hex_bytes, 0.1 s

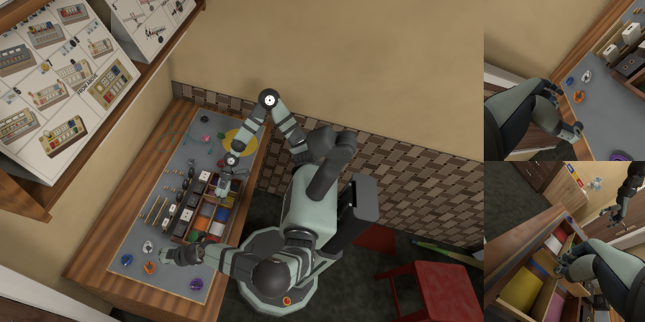R 31 1143 595, -2 100 -9, -33 -9 -94, 0, tips 13 34 104, 21 43 106, 5 44 106, -8 36 47. L -147 1064 307, 0 100 1, 98 0 -21, 42, tips 13 -2 99, 13 -77 100, 5 -37 62, -8 -34 55. Base. Camera 1224, 8 81 58, 99 -10 0

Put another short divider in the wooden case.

800800800800800800FFF8008008008008008008008008008008008008008008008008008007CC800800800800800800800800800800800800800800800
